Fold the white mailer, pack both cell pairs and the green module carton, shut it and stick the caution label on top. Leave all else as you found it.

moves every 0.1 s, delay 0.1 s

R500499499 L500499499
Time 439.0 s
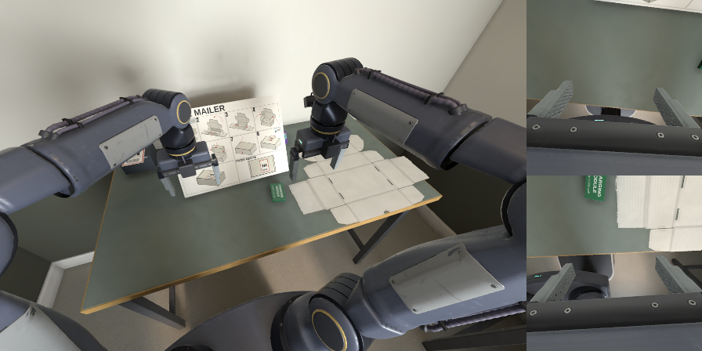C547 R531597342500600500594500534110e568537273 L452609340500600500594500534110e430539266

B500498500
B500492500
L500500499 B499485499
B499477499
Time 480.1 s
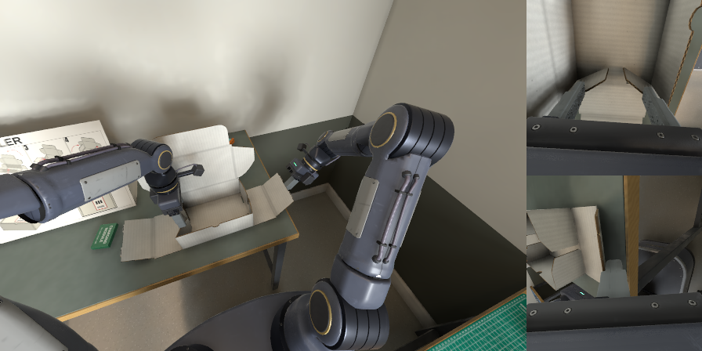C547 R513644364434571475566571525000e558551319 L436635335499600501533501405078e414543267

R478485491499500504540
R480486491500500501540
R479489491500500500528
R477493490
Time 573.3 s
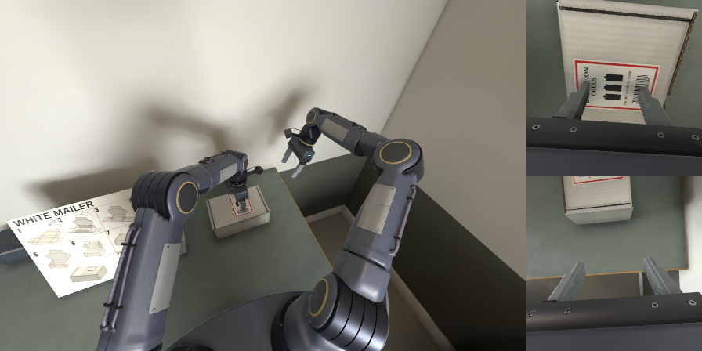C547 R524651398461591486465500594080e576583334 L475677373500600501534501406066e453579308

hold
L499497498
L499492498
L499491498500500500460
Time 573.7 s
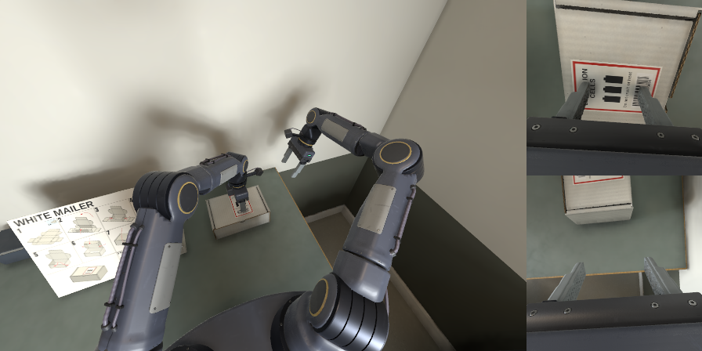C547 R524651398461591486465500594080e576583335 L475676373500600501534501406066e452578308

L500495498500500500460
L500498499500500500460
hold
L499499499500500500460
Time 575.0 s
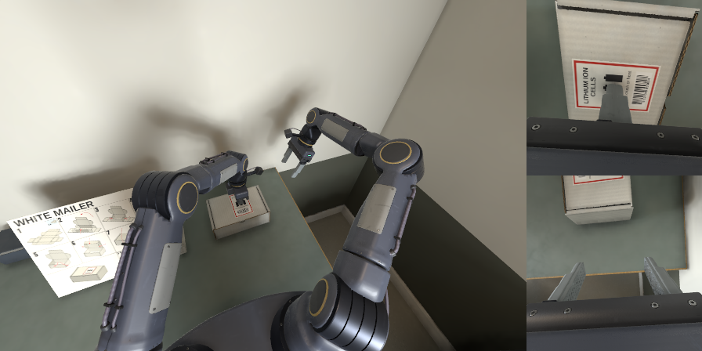C547 R524651398461591486465500594080e576583335 L475676374499600501534501406000e453578308

L499502498
hold
hold
L495480495500500499500
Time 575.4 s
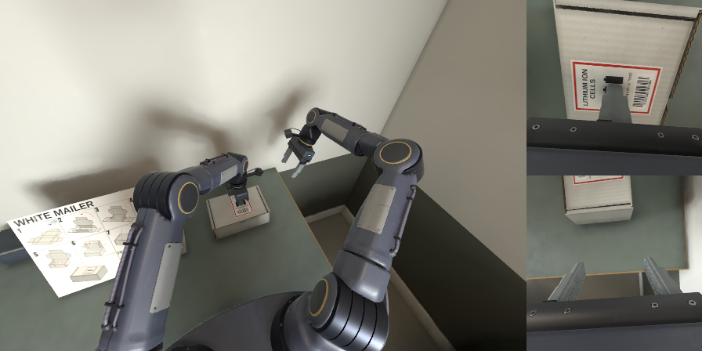C547 R524651398461591486465499594080e576583335 L475677374500600501534501406000e452579309

L489459491500500498540
L481449485501500496540
L475455479501500496540
L469457477502500496540
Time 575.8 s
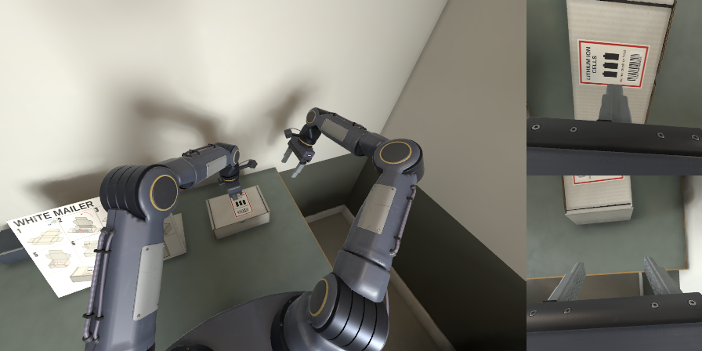C547 R524651398461591486465500594080e576583335 L468659368504600502534501406003e444564300

L467461476501500495540
L464466473501500495540
L461472471501500496528e471475468
L458478469501500497500e474479468
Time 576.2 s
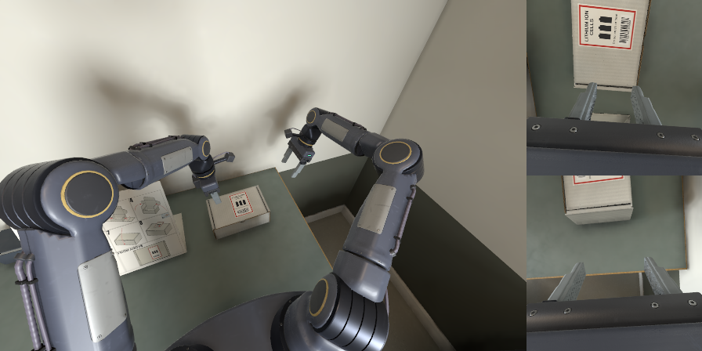C547 R524651398460591486465500594080e577583335 L455646359510599505534501406054e433554290

L459484470500500497500
L475492481
L491497493
hold
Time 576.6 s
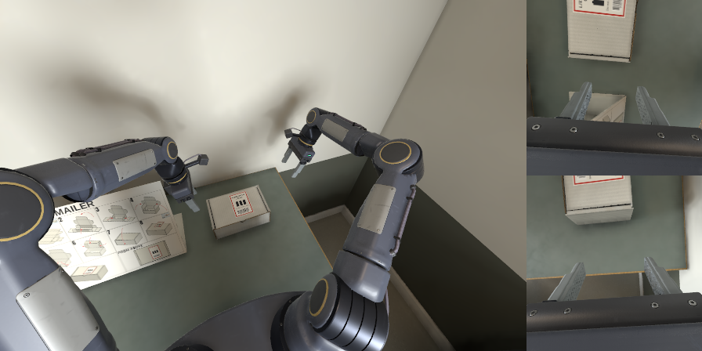C547 R524651398461591486465500594080e577583335 L442641350514599505534500406060e423547278

hold
hold
hold
hold
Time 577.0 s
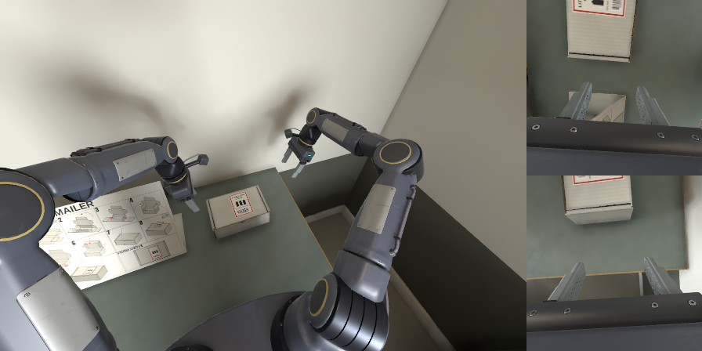C547 R524651398461591486465500594080e577583335 L442641350513599505534500406060e423547278

hold
hold
hold
hold
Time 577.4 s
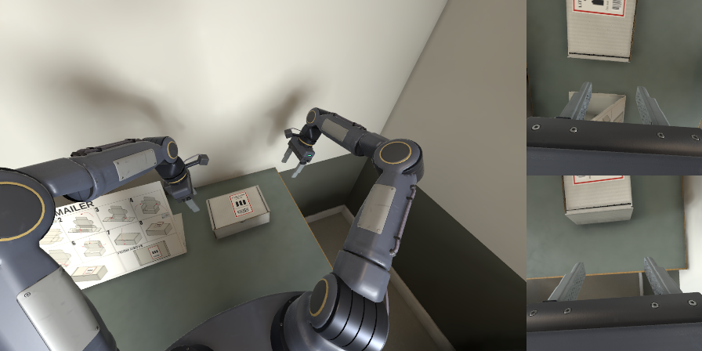C547 R524651398461591486465500594080e577583335 L442641350513599505534500406060e423547278

hold
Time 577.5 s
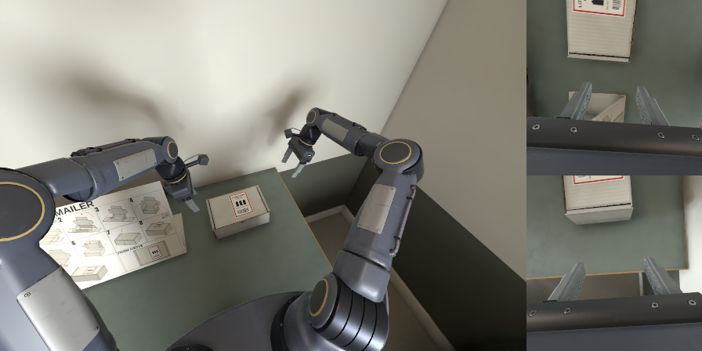C547 R524651398461591486465500594080e577583335 L442641350513599505534500406060e423547278

hold
hold
L499499498
done
